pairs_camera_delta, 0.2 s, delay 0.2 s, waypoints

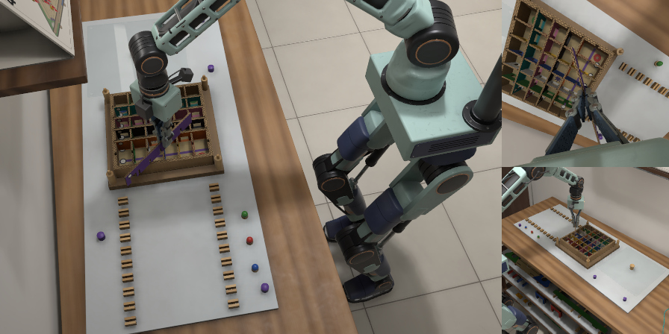R -206 -69 1357, -1 55 83, 81 49 -31, 3. Base. Camera 1231, 0 -55 -83

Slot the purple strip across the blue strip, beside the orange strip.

position x=+5 y=-17 z=+11 rotation rx=-0.4 ry=+16.7 rz=+25.2 grip=-3 | base forward=+0 left=+0 turn_left=+0.0
